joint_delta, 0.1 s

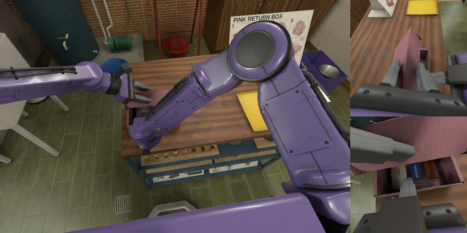R joints 115 -7 46 106 36 70 -69, 495 40 908, 70 0 -72, 0 -100 -1, 0. L joints 116 34 45 97 -4 -32 96, 548 36 991, 13 -73 -67, -98 1 -21, 41. Torso joints 787. Base. Head -9 57. Camera 119 -10 1489, 53 -8 -84, -15 -99 0

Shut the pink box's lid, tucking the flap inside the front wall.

R534550485621389589678500 L497497501496501499500498 B500500500
